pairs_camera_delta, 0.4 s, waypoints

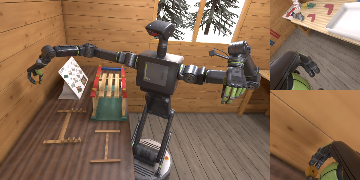R -633 -54 1060, -7 87 49, -100 -4 -7, 19, tips 16 29 124, 24 63 125, 6 63 125, -10 43 56, -22 42 51. L 392 37 720, -7 88 48, 27 -44 86, 33, tips 16 -23 124, 24 -71 126, 7 -71 125, -10 -40 66, -21 -39 60. Base. Camera 831, 7 -87 -48

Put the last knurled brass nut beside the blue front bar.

R: position x=+1 y=-2 z=+1 rotation rx=-0.1 ry=-0.1 rz=+0.1 grip=-14 thumb thumb_x=+0 thumb_y=+10 thumb_z=-3 index index_x=-1 index_y=-5 index_z=-2 middle middle_x=+0 middle_y=-5 middle_z=-2 ring ring_x=+0 ring_y=+0 ring_z=+0 little little_x=+1 little_y=+0 little_z=+1 | L: position x=+1 y=-2 z=+2 rotation rx=-0.1 ry=-0.1 rz=+0.1 grip=+1 thumb thumb_x=+0 thumb_y=+0 thumb_z=+1 index index_x=+0 index_y=+0 index_z=+0 middle middle_x=+0 middle_y=-1 middle_z=+1 ring ring_x=+0 ring_y=+0 ring_z=-1 little little_x=+0 little_y=+0 little_z=+0 | base forward=-119 left=-11 turn_left=-10.7
